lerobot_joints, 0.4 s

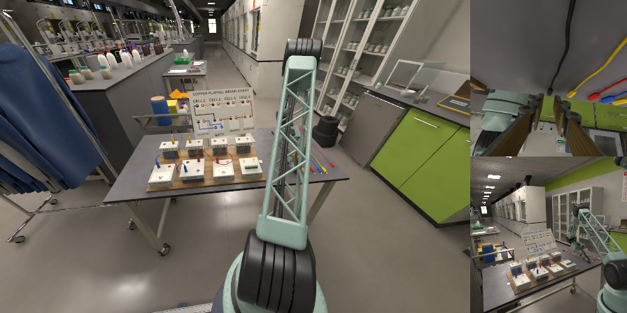R joints 68 56 89 -18 94 -12, 150 -594 40, -59 64 -49, -73 -68 0, 26. Torso joints 25. Base. Camera 31 141 645, 46 -62 -63, -80 -60 0
{"j1.pos": 68.5, "j2.pos": 55.6, "j3.pos": 88.9, "j4.pos": -18.4, "j5.pos": 94.1, "j6.pos": -12.2, "grip.pos": 15, "t1.pos": 24.7, "forward.pos": 0.0, "left.pos": 0.0, "turn_left.pos": 0.0}

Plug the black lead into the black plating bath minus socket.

{"j1.pos": 68.5, "j2.pos": 56.2, "j3.pos": 89.1, "j4.pos": -18.4, "j5.pos": 92.9, "j6.pos": -12.0, "grip.pos": 15, "t1.pos": 24.8, "forward.pos": 0.1, "left.pos": 0.2, "turn_left.pos": 0.0}
